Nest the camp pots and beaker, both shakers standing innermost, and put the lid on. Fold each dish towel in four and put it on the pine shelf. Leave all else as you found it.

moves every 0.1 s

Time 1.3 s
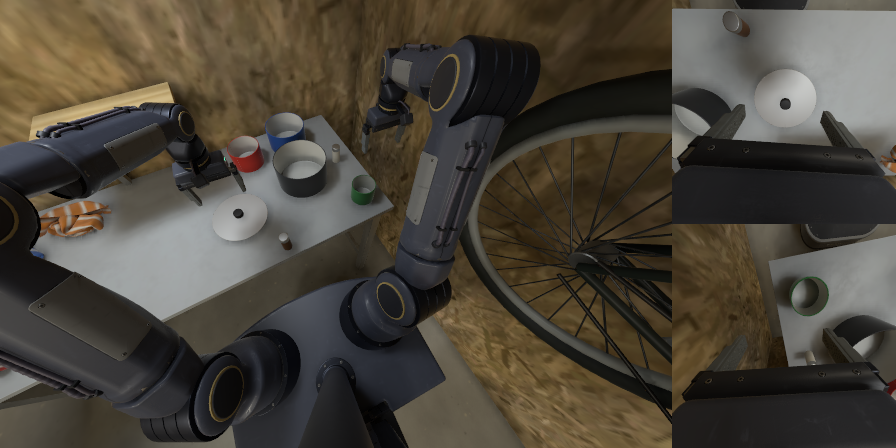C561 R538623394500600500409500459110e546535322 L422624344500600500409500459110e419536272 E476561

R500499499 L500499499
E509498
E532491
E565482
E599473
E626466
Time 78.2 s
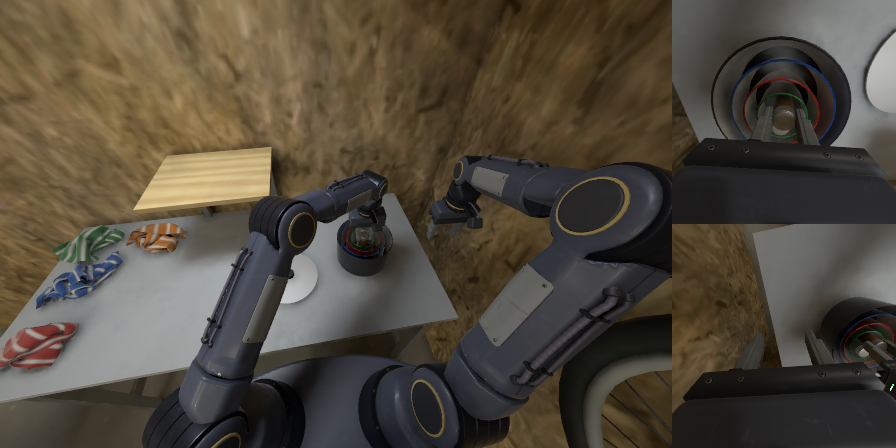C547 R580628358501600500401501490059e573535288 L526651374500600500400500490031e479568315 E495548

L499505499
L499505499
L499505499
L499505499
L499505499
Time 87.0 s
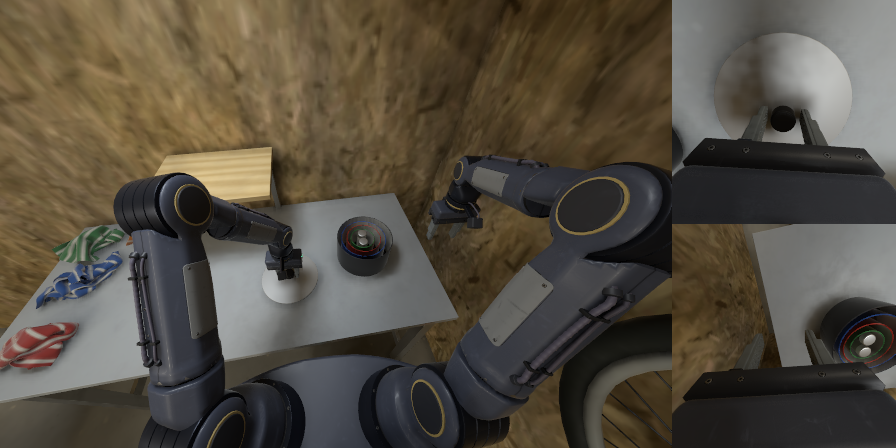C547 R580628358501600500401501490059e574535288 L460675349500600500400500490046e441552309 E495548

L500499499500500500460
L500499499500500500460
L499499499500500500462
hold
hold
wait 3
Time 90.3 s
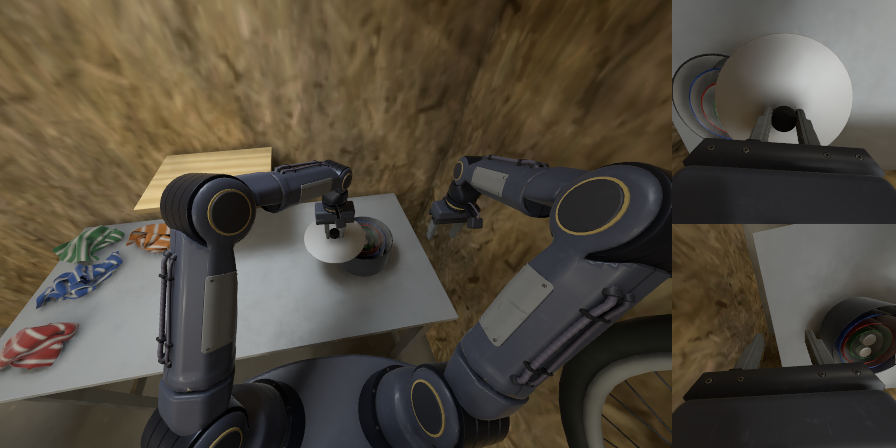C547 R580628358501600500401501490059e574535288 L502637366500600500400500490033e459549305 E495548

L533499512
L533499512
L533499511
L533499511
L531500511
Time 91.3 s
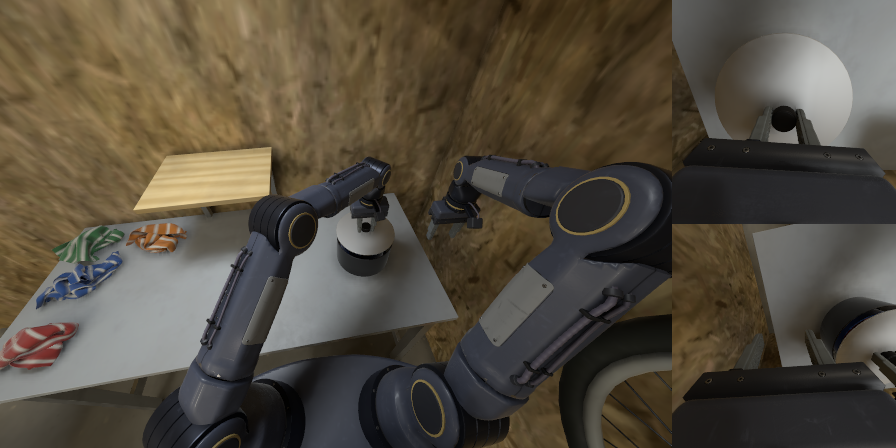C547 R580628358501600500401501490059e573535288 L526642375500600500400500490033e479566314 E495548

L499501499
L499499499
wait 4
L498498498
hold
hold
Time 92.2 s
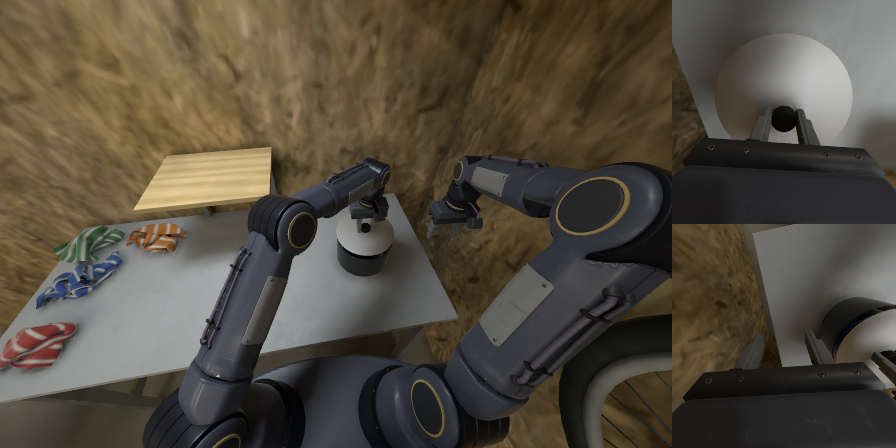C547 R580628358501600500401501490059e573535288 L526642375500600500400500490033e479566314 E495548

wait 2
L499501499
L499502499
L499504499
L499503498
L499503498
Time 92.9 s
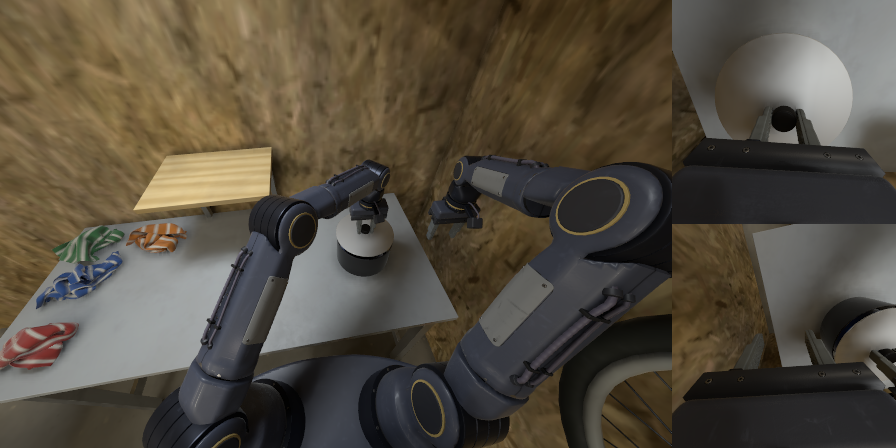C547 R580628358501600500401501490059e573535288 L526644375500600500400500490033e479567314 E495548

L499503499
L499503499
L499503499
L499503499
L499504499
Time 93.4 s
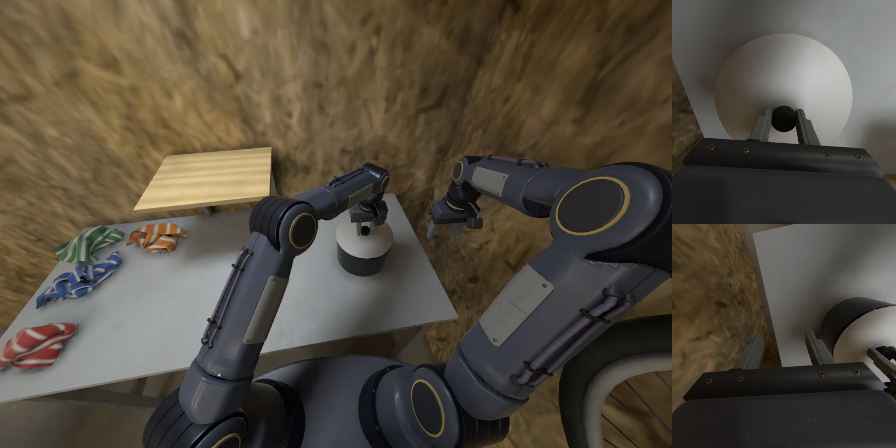C547 R580628358501600500401501490059e573535288 L526646375500600500400500490033e479567315 E495548

L499504499
L499503498
L499503498
L499504499
L499506499
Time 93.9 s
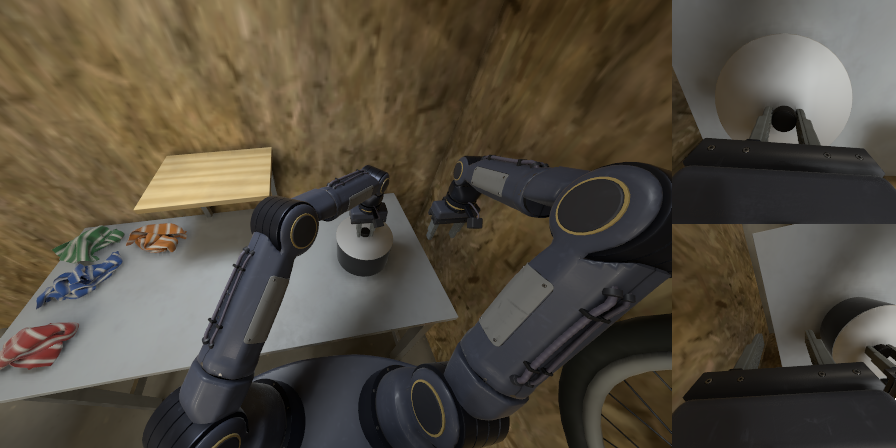C547 R580628358501600500401501490059e573535288 L526647375500600500400500490033e480568315 E495548

L499498499
hold
hold
hold
hold
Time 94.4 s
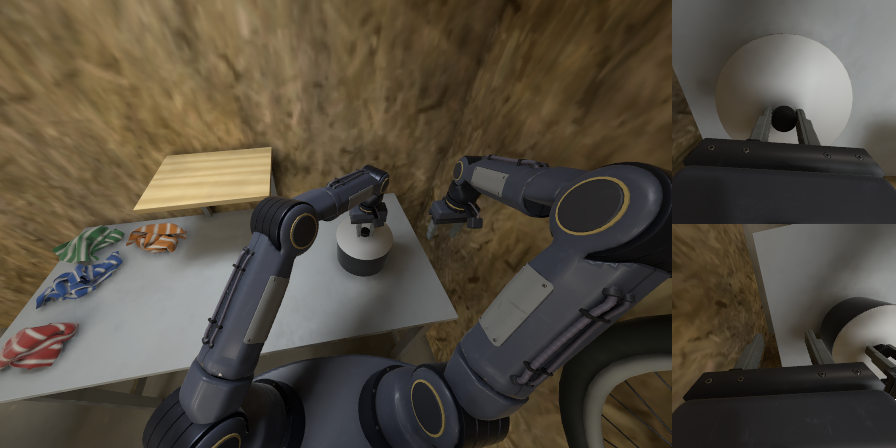C547 R580628358501600500401501490059e573535288 L526647375500600500400500490033e480568315 E495548

L499499499
hold
L499500499
L499501499
hold
L499502499
L499503499
hold
L499504499
L499505499
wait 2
L499499499
hold
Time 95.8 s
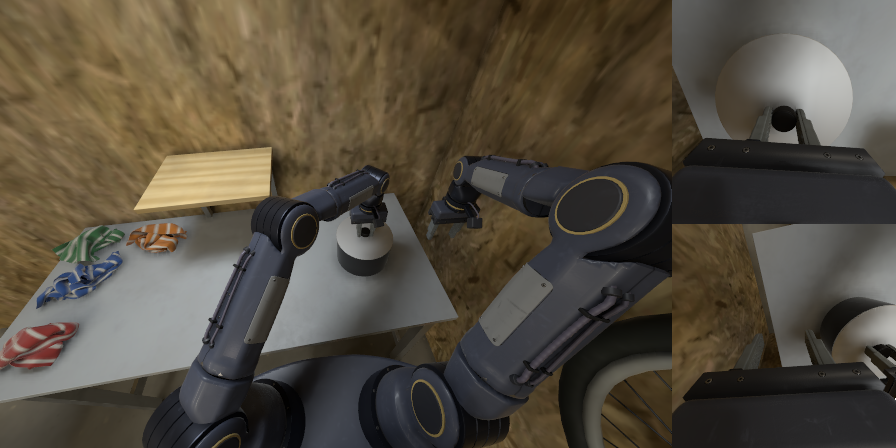C547 R580629359501600500401501490059e573535288 L526647375500600500400500490033e480568315 E495548

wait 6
L499499499500500500517
hold
hold
hold
hold
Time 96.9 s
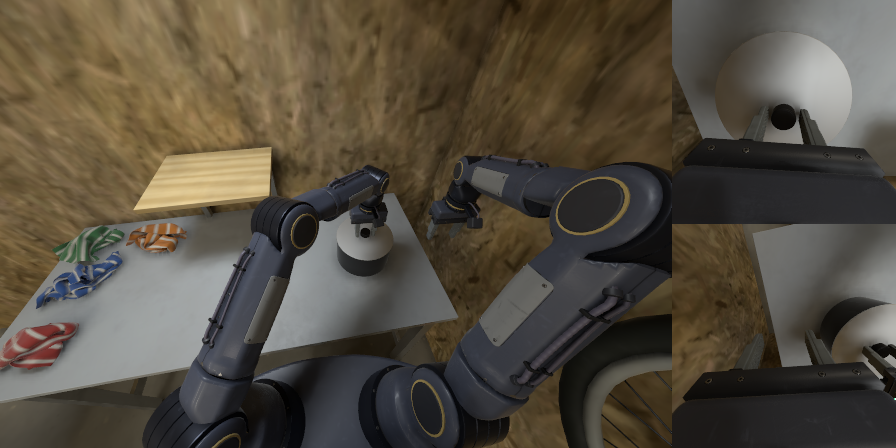C547 R580628358501600500401501490059e573535288 L526647375500600500400500490050e480568315 E495548

hold
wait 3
L499498499
L499490499
L499481499
L498474498
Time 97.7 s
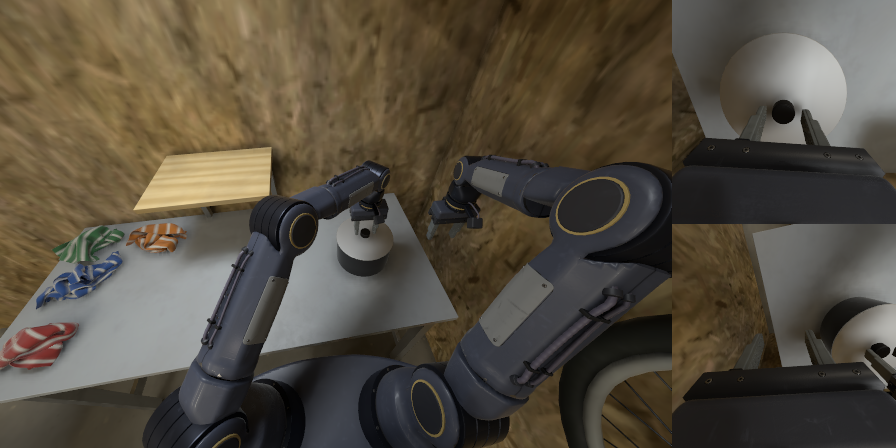C547 R580628358501600500401501490059e573535288 L526643375500600500400500490050e479567314 E495548

L495473496
L486476492
L477481488500499500500
L466486484
L461489481
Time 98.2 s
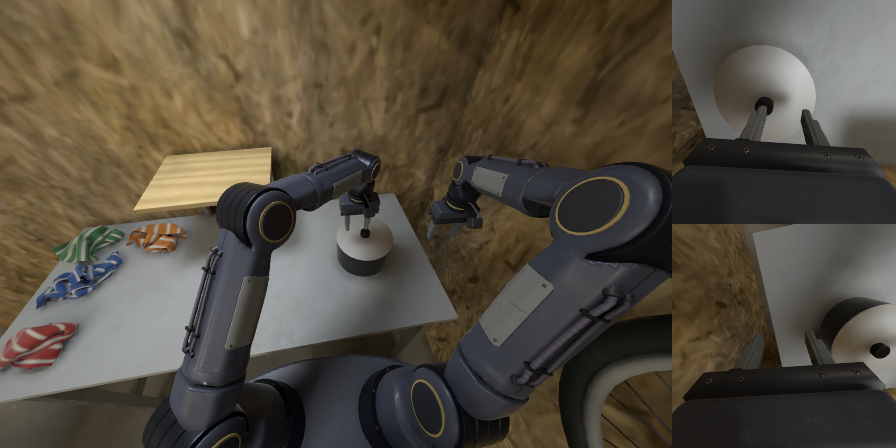C547 R580628358501600500401501490059e573535288 L518633371500600500401500490050e472556309 E495548

L459491480
L459491480
L459491479
L458491479
L457492481
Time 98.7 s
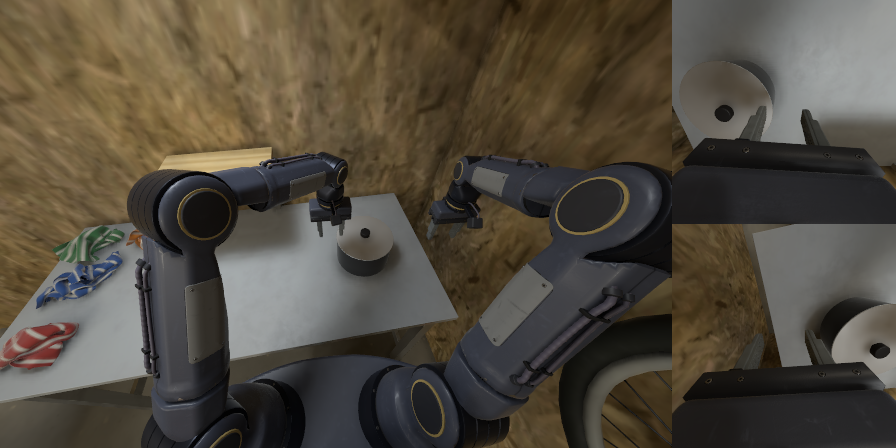C547 R580628358501600500401501490059e574535288 L495629360500600500401500490050e456543299 E495548

L456494482
L455496484
L455498486
L454499488500500500500
L454500488
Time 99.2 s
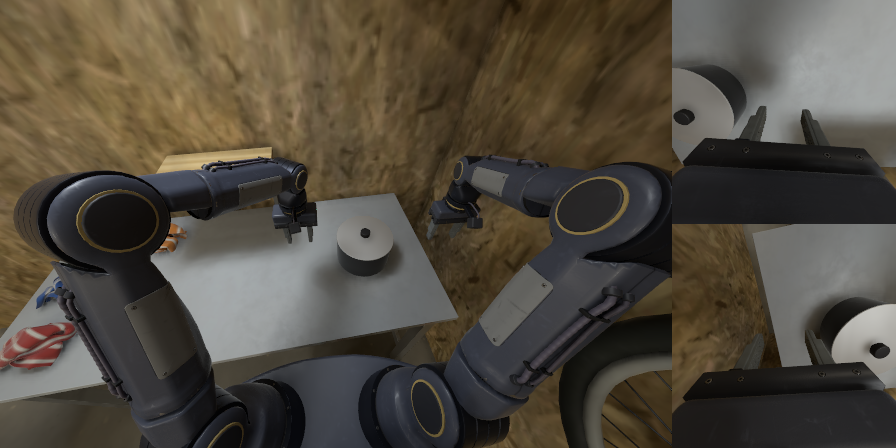C547 R580628359501600500401501490059e574535288 L475628353500600500401500490050e442537289 E495548

L455499488
L455499487
L453499487
L455500488
L455500488
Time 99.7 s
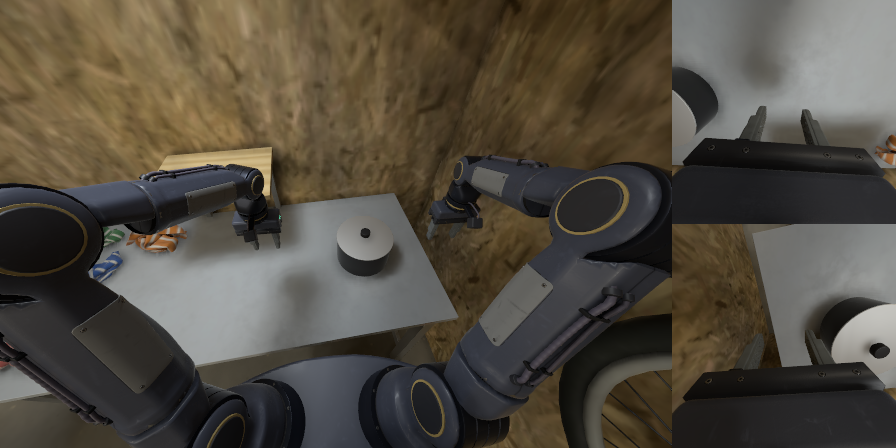C547 R580628359501600500401501490059e574535288 L452628347500600501401500490050e431534279 E495548

L455500488
L454499487
L456499488
L455499488
L455500488
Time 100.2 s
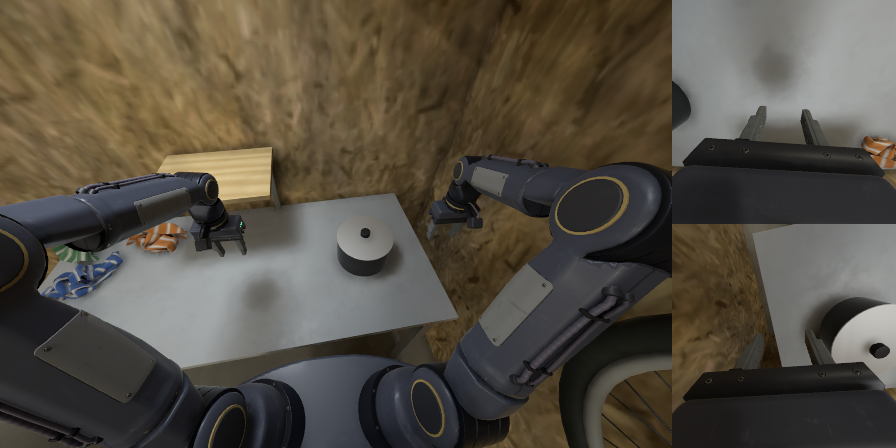C547 R580628359501600500401501490059e574535288 L427628341500600501401500490050e424533271 E495548

L458500488
L461500489
L472499492
L483499495
L491499497
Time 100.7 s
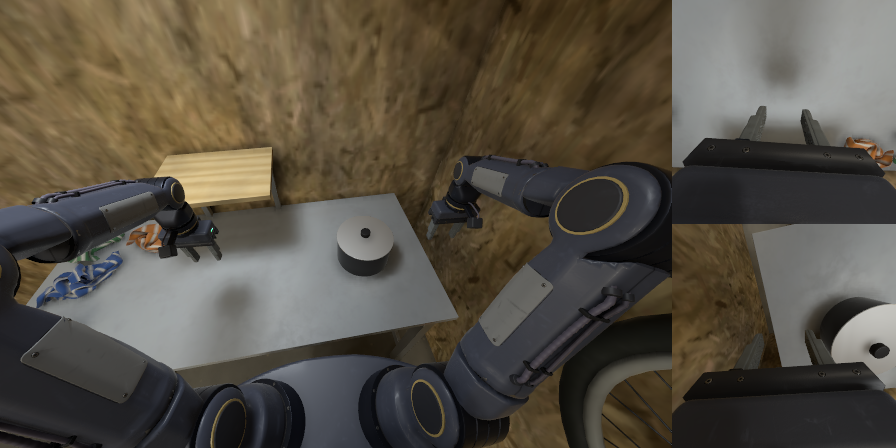C547 R581628359501600500401501490059e574535288 L412628337500600500401500490050e421533267 E495548

hold
hold
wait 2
L501500499
L502500499
hold
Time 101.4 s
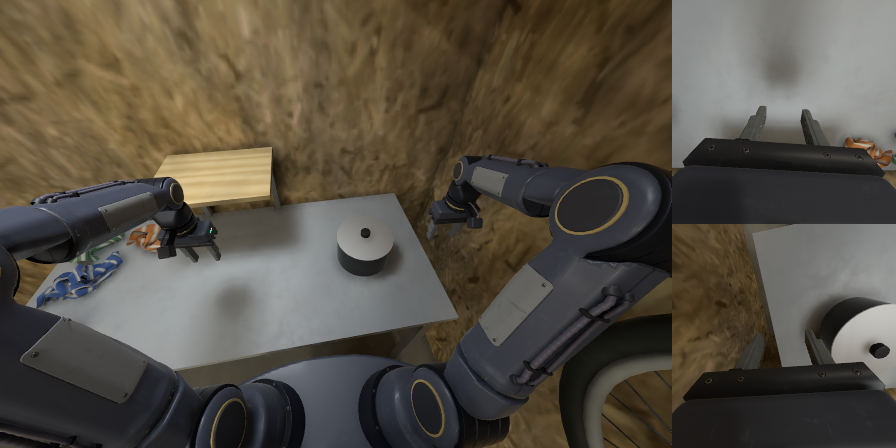C547 R581628359501600500401501490059e574535288 L412628337500600500401500490050e421533267 E495548

hold
hold
B500502500
B500507500
B499514501
B498522502
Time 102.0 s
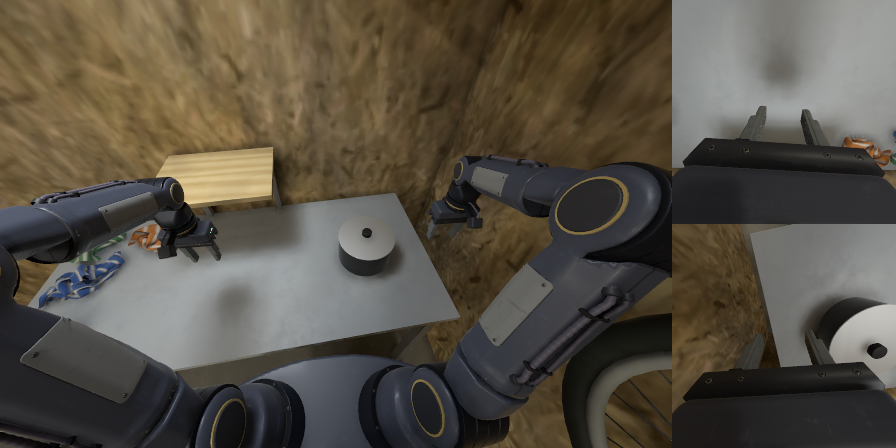C547 R580629359500600500401500490059e573535288 L412628336500600500401500490050e420533267 E495548

L498500499 B498531502
B498538502
B497544503
B496551504
B496557504
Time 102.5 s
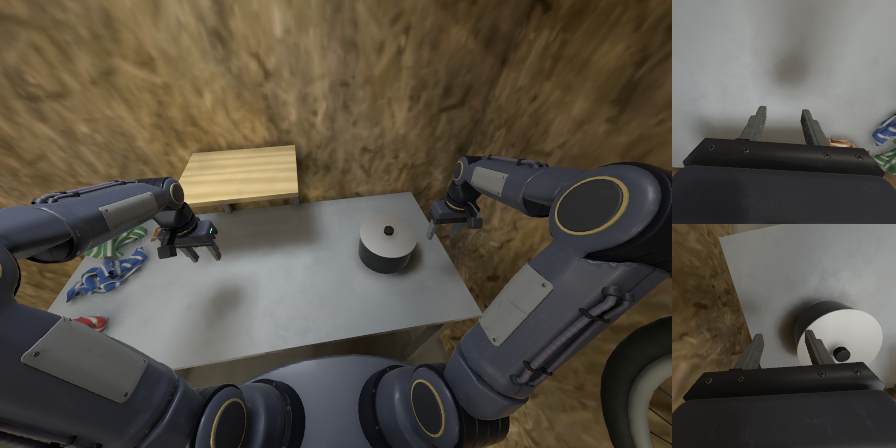C547 R580629359500600500401501490059e571535288 L412628337500600500401500490050e418533266 E495548

B496562504
B496566505
B495570505
B495572505
B495576505
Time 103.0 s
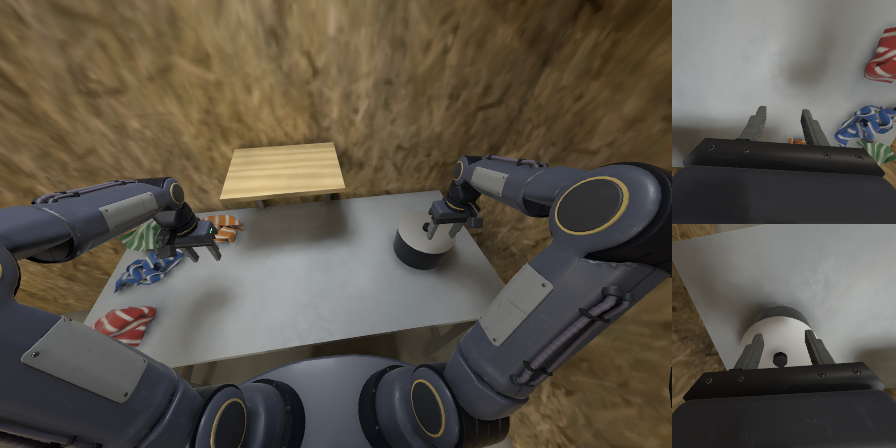C547 R580628359501600500401501490059e574535288 L412628337500600500401500490050e420533267 E495548

B495577506
B495577505
B495576505
B495574505
B495572505
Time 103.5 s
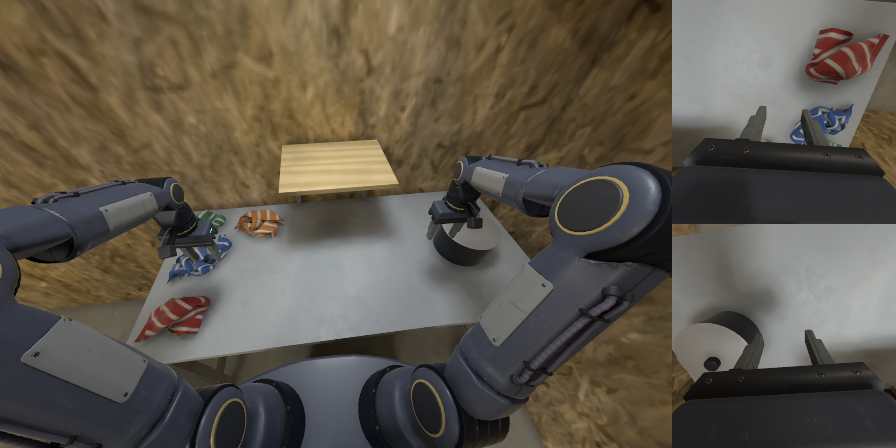C547 R581628359501600500401501490059e574535288 L412628337500600500401500490050e421533267 E495548

B495571505
B496566505
B496560504
B496556504
B496550503
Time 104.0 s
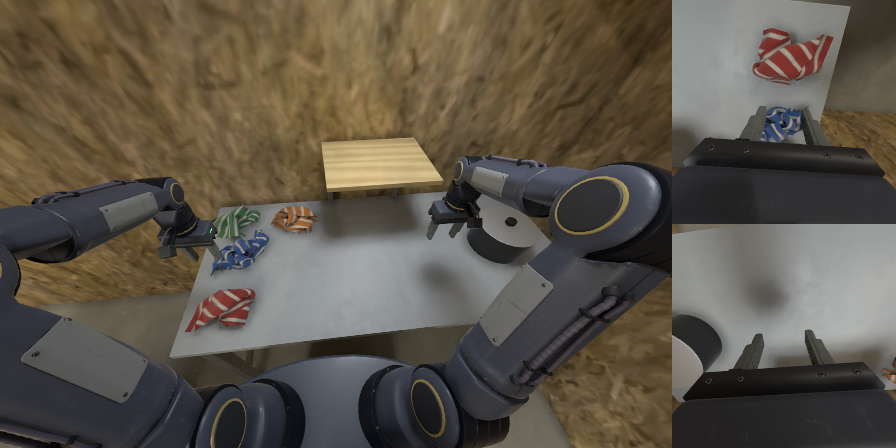C547 R581628359501600500401501490059e574535288 L412628337500600500401500490050e421533267 E495548

B497543503
B498536503
B499529502
B499521501
B499513501
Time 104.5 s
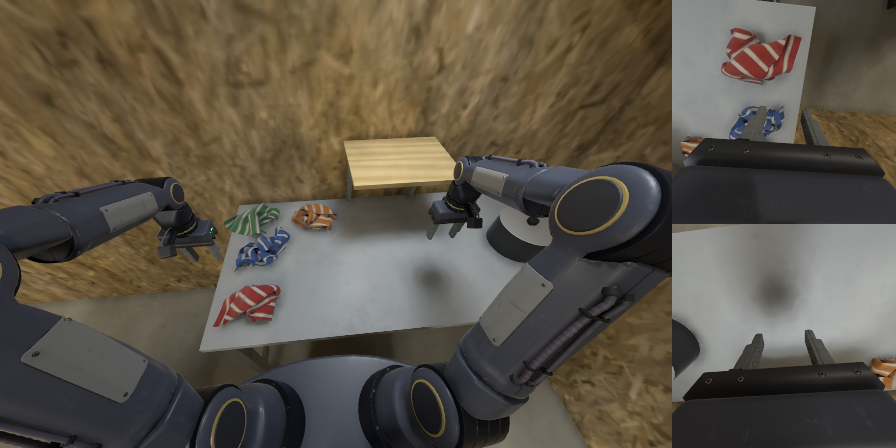C547 R581628359501600500401501490059e575535288 L412628337500600500401500490050e421533267 E495548

hold
hold
hold
hold
hold
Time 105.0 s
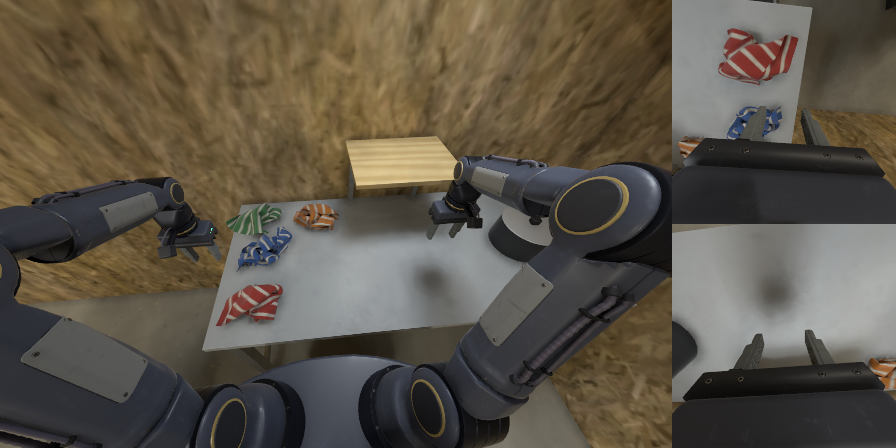C547 R580628359501600500401501490059e574535288 L412628337500600500401500490050e421533267 E495548

E503501
E519505
E540512
E555517
E549515
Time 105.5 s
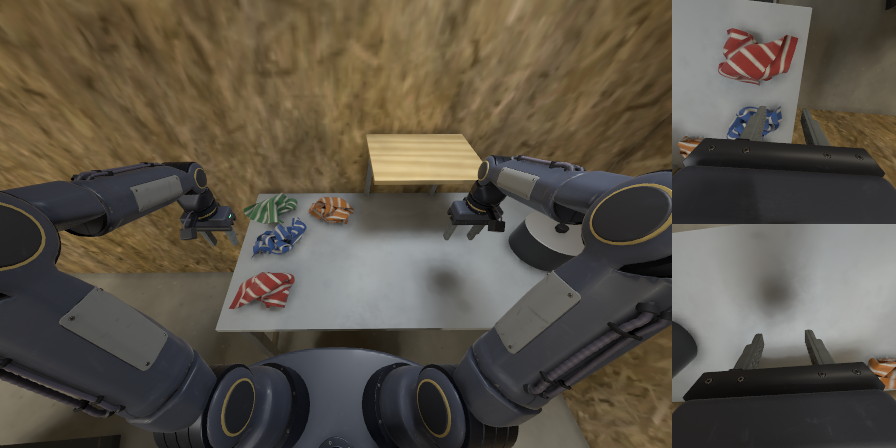C549 R591628352501600500400501499059e579534282 L422628345500600500400500498050e424533275 E500549

hold
hold
hold
hold
hold
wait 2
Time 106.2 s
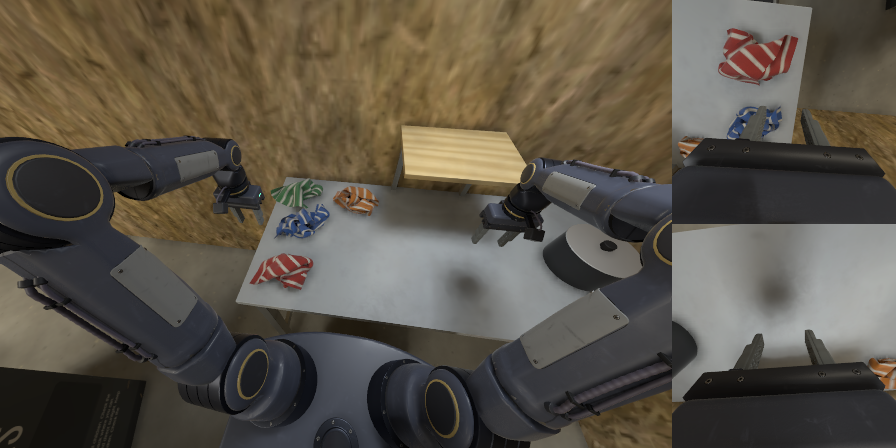C551 R607627339501600500401501513059e585534272 L438627356500600500401500513050e431532286 E508552

L500500498500502500500
L499502497500505500500
L499505495500509500500
L498507493500513500500
L498508491500516500500
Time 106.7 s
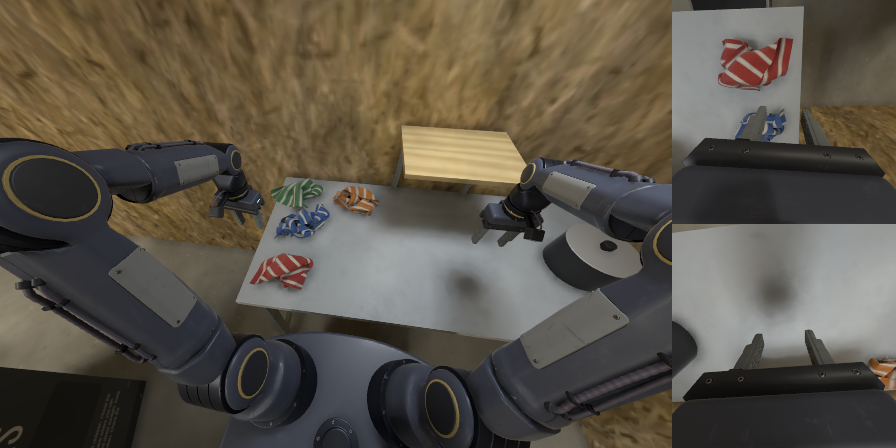C551 R607627339501600500401501513059e585534272 L438629354500600500404500527050e431532286 E508552

L497509490500518500500
L498509491500518500500
L498509491500518500497
L498509491500518500500
L497509491500518500500
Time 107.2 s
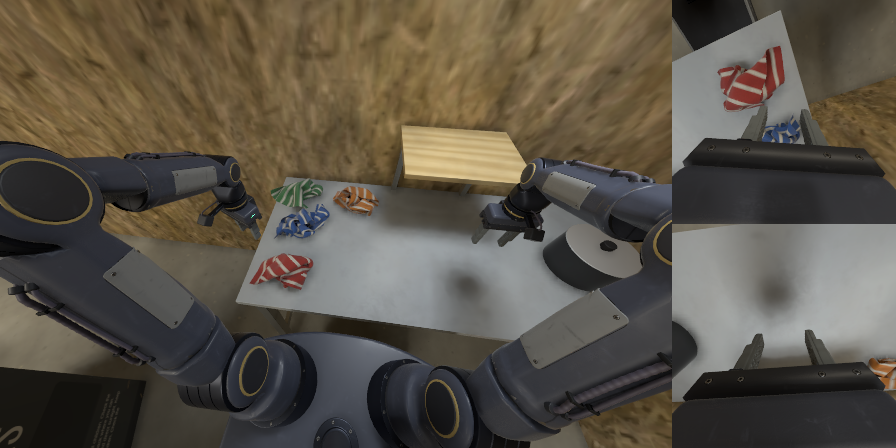C551 R607627339501600500401501513059e585534272 L437634350500600500417500556047e429532285 E508552

L497510490500518500500
L498509491501518500500
L498509490500518500500
L497509491500518500500
L497509491500518500500
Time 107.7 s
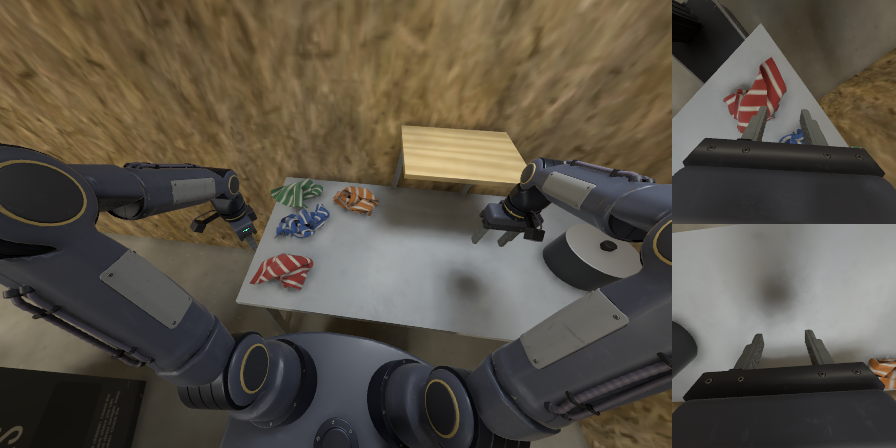C551 R607627339501600500401501513059e585534272 L436639346500600500437500578047e428532284 E508552

L498509491500518500500
L498509490500518500500
L498509491500518500497
L497509490500518500500
L498509491501518500500
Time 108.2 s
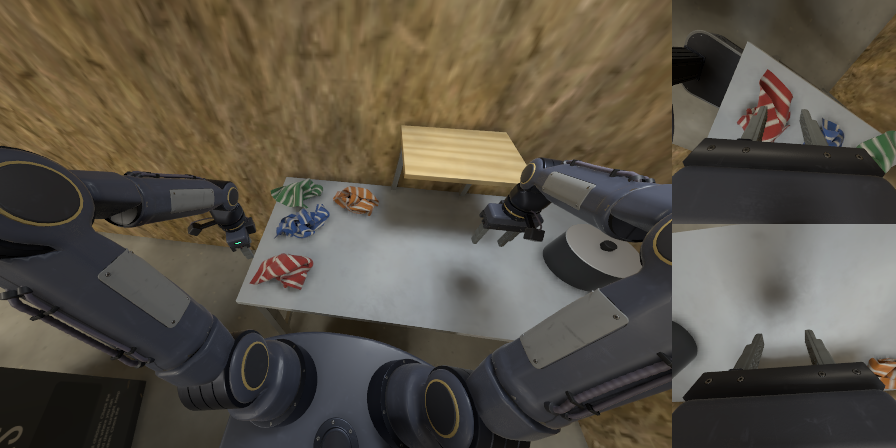C551 R607627339501600500401501513059e585534272 L435644341500600500468500595045e427533284 E508552

L498509491500518500500
L497510491500518500500
L497510491500518500500
L497510490500518500500
L498509490500518500500
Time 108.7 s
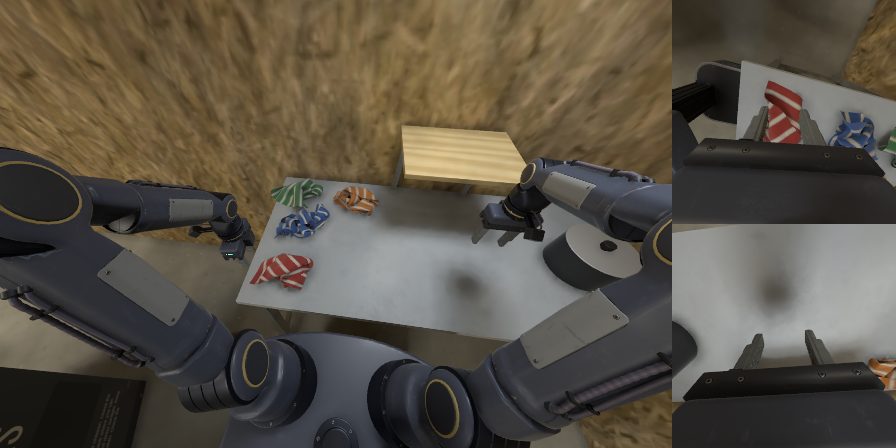C551 R607627339501600500401501513059e585534272 L433649337500600500500500600044e426533284 E508552

L498509491500518500500
L498509491500518500500
L498510491500517500500
L498516491501515500500
L498523491500512500500
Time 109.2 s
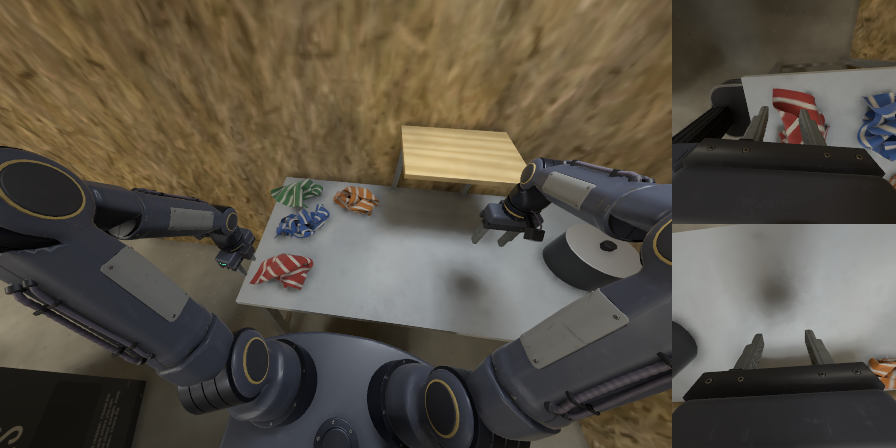C551 R607627339501600500401501513059e585534272 L433656333500600500529500596044e424534286 E508552

L497530491500507500500
L498533492
L499528494
L500518496
L500508497
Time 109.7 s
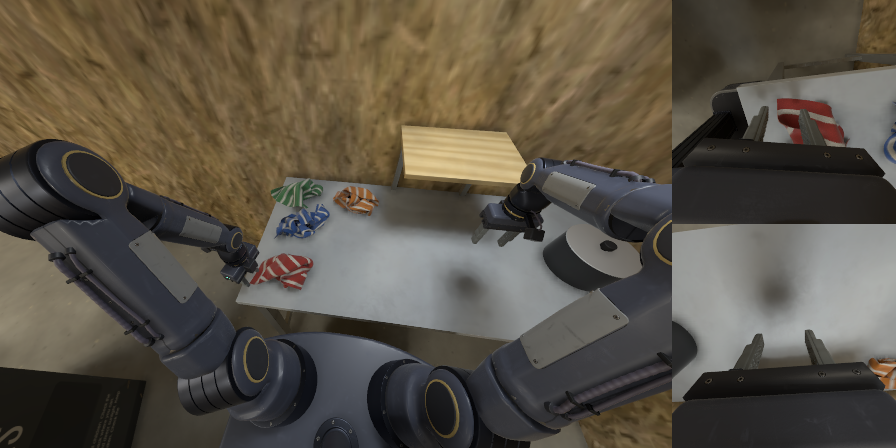C551 R607627339501600500401501513059e585534272 L432670330500600500533500594044e423540297 E508552

hold
hold
hold
L500500500
L500502500
L500504500
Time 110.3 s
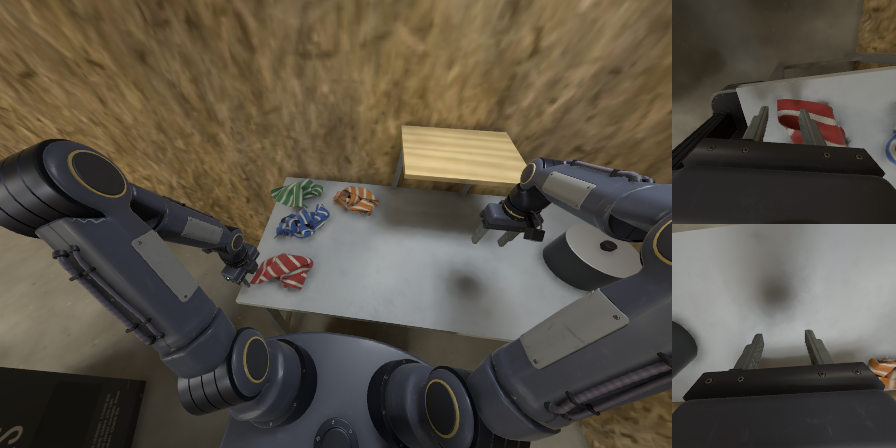C551 R607627339501600500401501513059e585534272 L432670330500600500533500594044e423540298 E508552

L500505499
L500506500
L500506500
L499506500
L500505499
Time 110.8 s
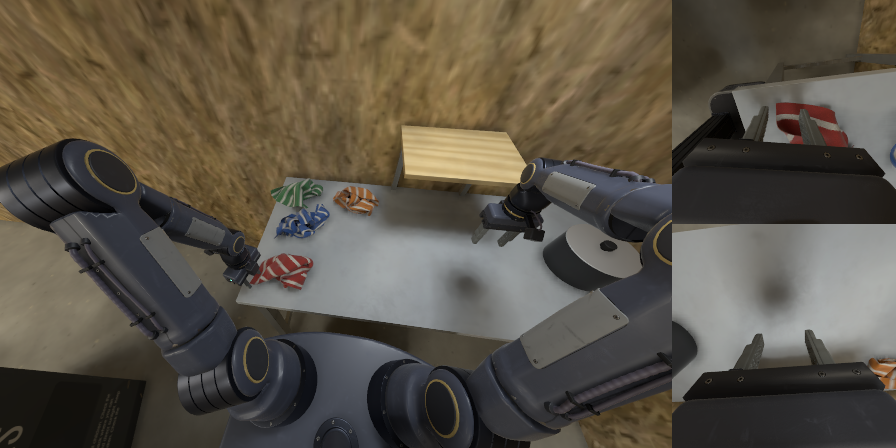C551 R607627339501600500401501513059e585534272 L432673330500600500533500594044e423542301 E508552

L500505499
L500505499
L500506500
L500506500
L500506500
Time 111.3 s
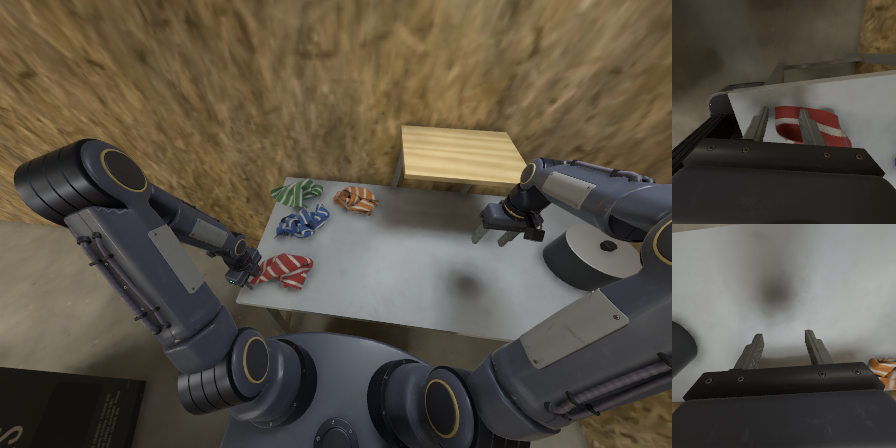C551 R607627339501600500401501513059e585534272 L432677330500600500533500595044e423544304 E508552

L500505499
L500499499
hold
hold
hold
hold
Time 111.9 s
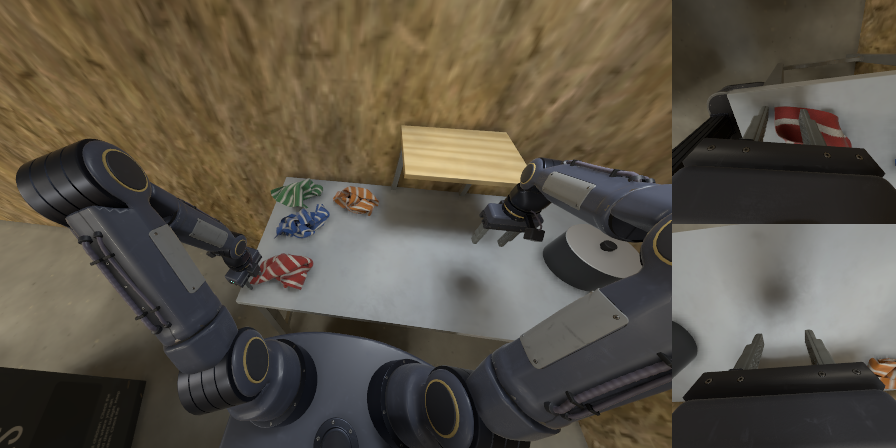C551 R607627339501600500401501513059e585534272 L432677330500600500533500594044e423544305 E508552

L500500499
hold
L499500499
L499501499
hold
L500501499500500500493
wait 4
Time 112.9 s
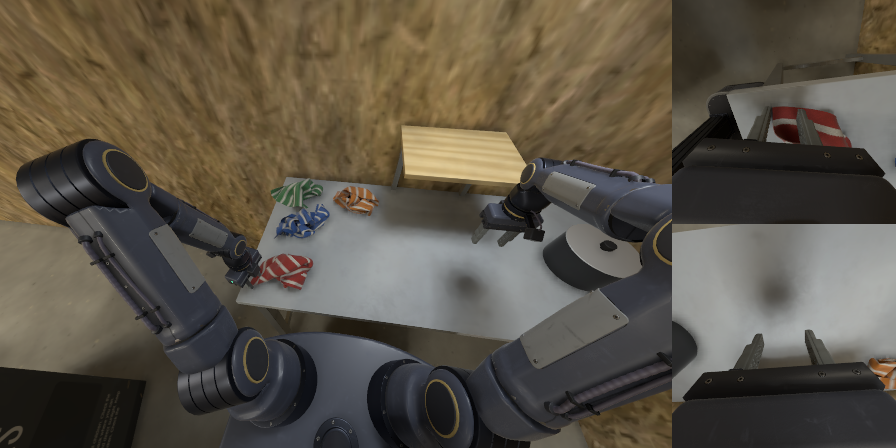C551 R607627339501600500401501513059e585534272 L432677330500600500533499594037e423544305 E508552

hold
L500502498500500500493
hold
L500501498499500500495
hold
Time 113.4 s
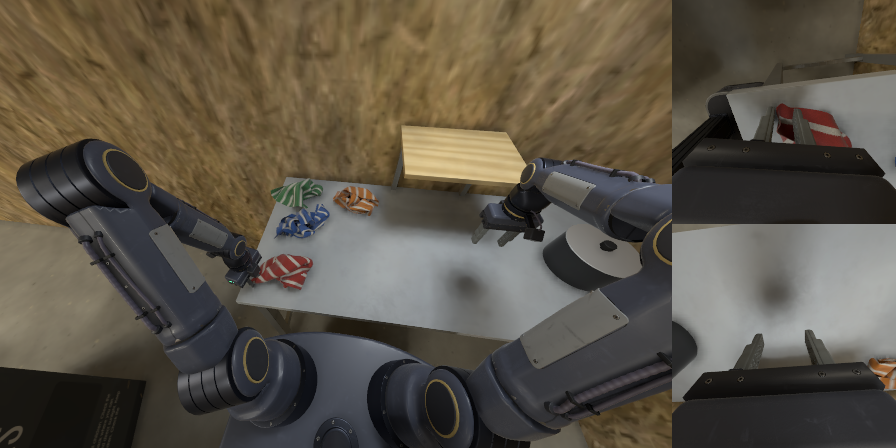C551 R607627339501600500401501513059e585534272 L432677330500600501533499594025e423544305 E508552

L499502499499500501495
hold
L499502498500500500494
hold
L500501498500500500495
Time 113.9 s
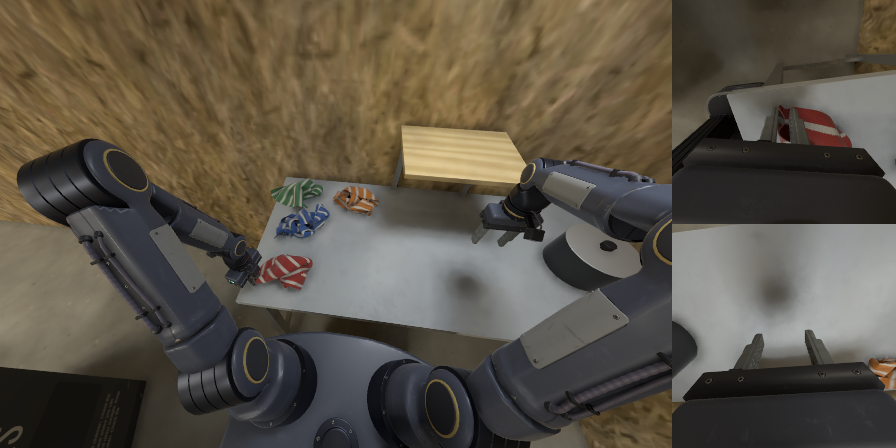C551 R607627339501600500401501513059e585534272 L432677330500600501533499594015e423544305 E508552

hold
L500502499499500500497
hold
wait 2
L499501499
hold
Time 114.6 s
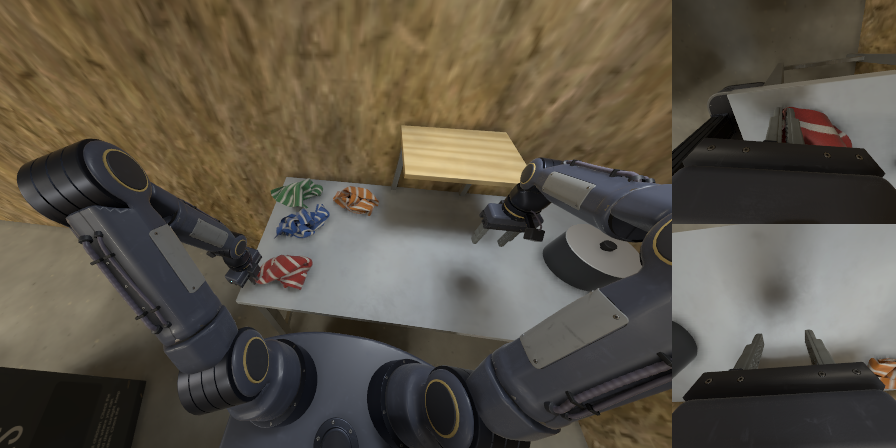C551 R607627339501600500401501513059e585534272 L432677330500600500533500594005e423544305 E508552

hold
L500502499
hold
hold
L500501499
hold
hold
hold
L500502499
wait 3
L500501499
hold
hold
L500502499
hold
hold
L500501499
hold
hold
L500502499
hold
hold
L500501499
hold
hold
L500502499
hold
hold
L500501499
hold
hold
L500502499
hold
hold
L500501499
hold
hold
L500502499
hold
hold
L500501499
hold
hold
L500502499
hold
hold
L500501499
hold
hold
R498499499499501501500 L500499499
R495500498498503503500 L500497499
R490501498496505506500 L500492499500500500495
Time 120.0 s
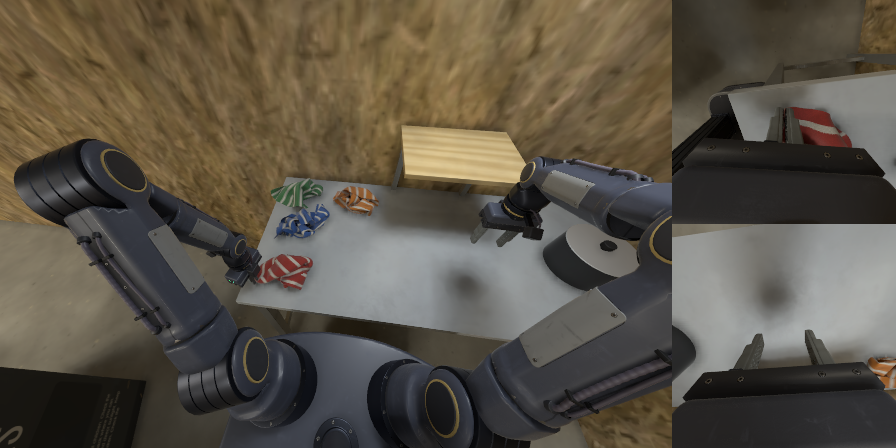C551 R607627339499600499401499515059e585534272 L432676330500600500533500594003e423544304 E508552

R486501497494507508500 L500488499
R483501497492509511500 L500484499
R481501497491510512500 L500483499
R481501497491511512500 L503480500
R481501498491510512500 L506479500500499500500
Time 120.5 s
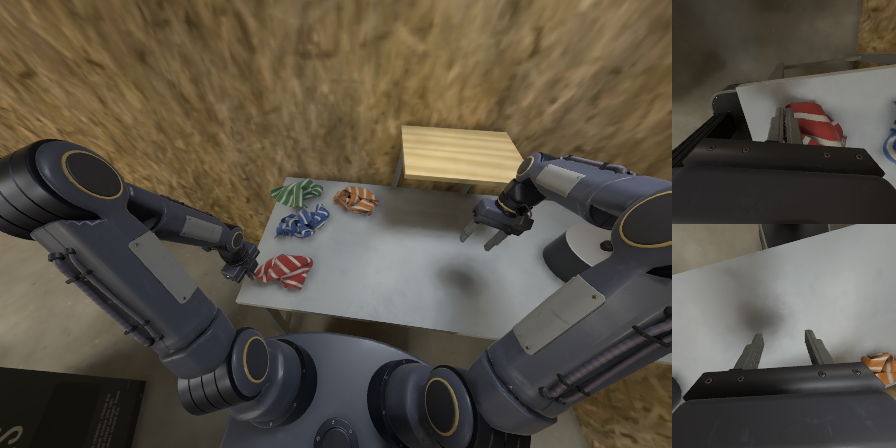C551 R597628338478596486407484533059e586537279 L433667330500600500533500594002e423540297 E508552

R480501498491510512500 L511475501
R480500498491510512500 L514473503500498500500
R481500497492511512500 L517472504
R481500498492511512500 L518471504500498500500
R481500498491510512500 L519471503500498500500
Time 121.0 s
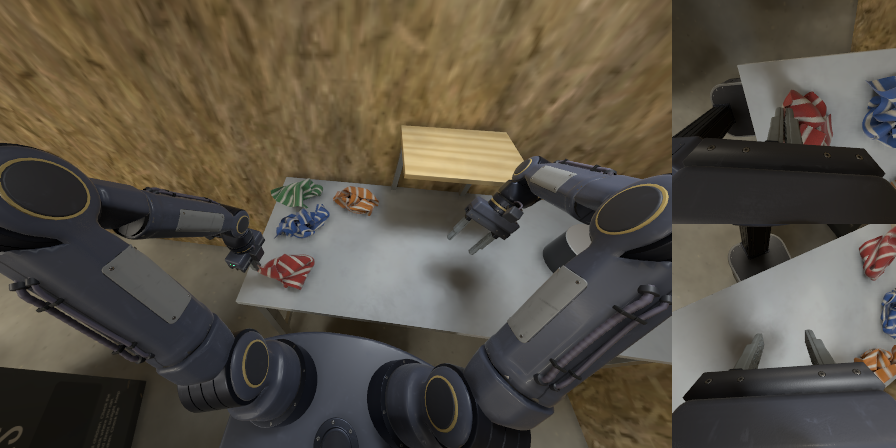C551 R587628337455586478420472553059e588541285 L440653332499600500530500595002e426534286 E508552

R481500498491510512500 L519471503500498499500
R481500499491510512500 L519471503500498500500
R481499499491510511500 L518471503500498500500
R481499499491511512500 L518470503500498500500
R481499499492511512500 L518470504500498499500
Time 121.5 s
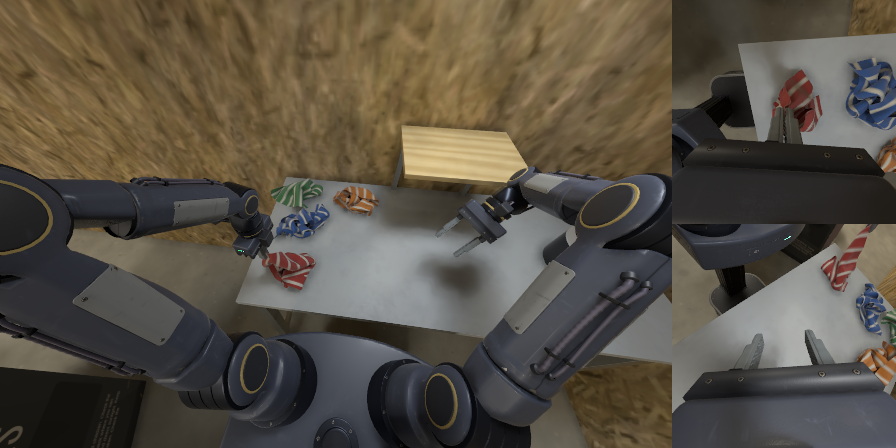C551 R578628337434571475438467571059e590545290 L450638334500600500527500596002e427531278 E508552

R481499499492510512500 L518471504500498500500
R481499499491510512500 L519471504500498500500
R481499500491511512500 L518471505500498500500
R481499500491511512500 L517470505
R482498500491510512500 L516470506500498500500
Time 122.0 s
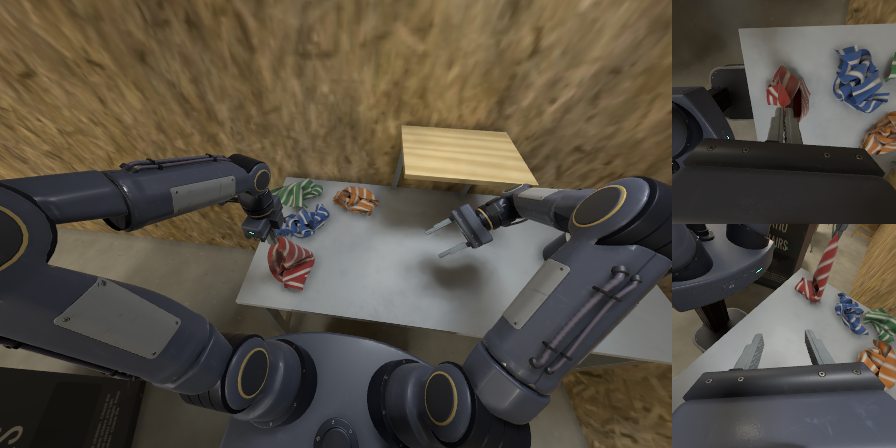C551 R568628337417551479459469586059e593548293 L459623337500600500524500597002e428530274 E508552

R482498500491510512500 L516470506
R482499501491511512500 L517470507500498499500
R482499500492511512500 L517471506
R482498500492510512500 L516471506500498500500
R483498501491510511500 L516470506
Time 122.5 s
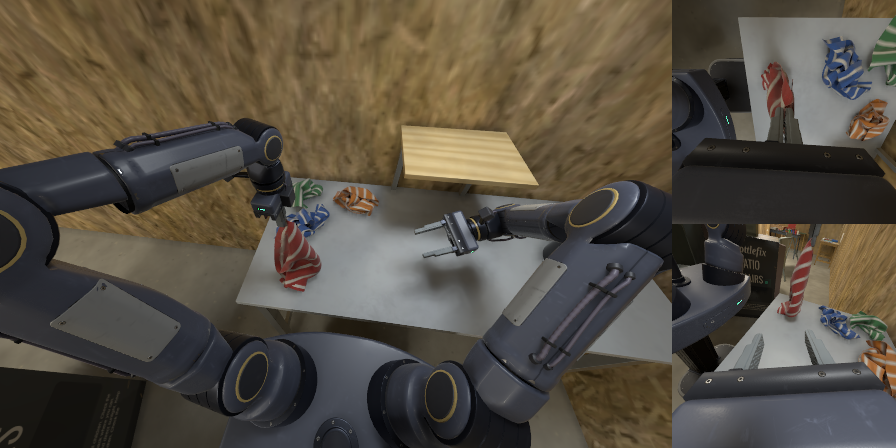C551 R559628338405530489482477596059e595551295 L468608341500600500520500598002e429530275 E508552

R484499502491510511500 L516470507500498500500
R483499501491511512500 L516470507500498500500
R483499501492511512500 L516470506500498500500
R484498501492510511500 L516470506500498500500
R484498501492510511500 L517470506
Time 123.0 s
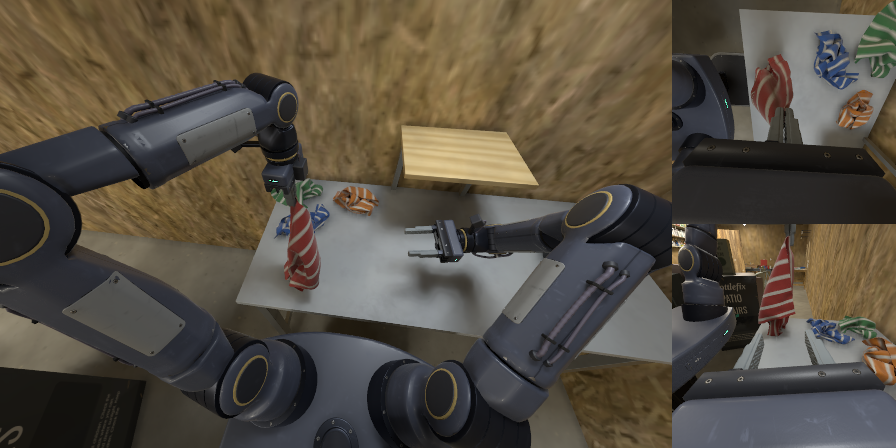C551 R550627339401509504503492600059e597555297 L476593345500600500518500598002e432530279 E508552

R486499501492509510500 L516471506500498500500
R490500501494507508500 L516470506
R494499500497504505500 L516470506500498500500
R497499500499502502500 L517470507
R498499499 L516470506500498500500
